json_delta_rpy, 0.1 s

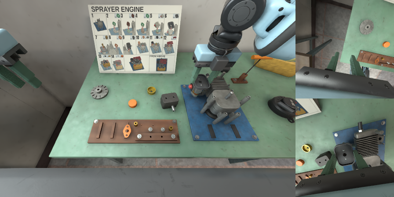R 503 -198 110, 0 0 -100, -1 -100 0, 52. L 413 319 188, 0 0 -100, 0 -100 0, 36. Base. Head 0 54. Camera 212 0 397, 58 0 -81, 0 -100 0

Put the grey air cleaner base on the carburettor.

{"right": {"position": {"x": 0.0, "y": -0.1, "z": -3.2}, "grip": 0.38}}
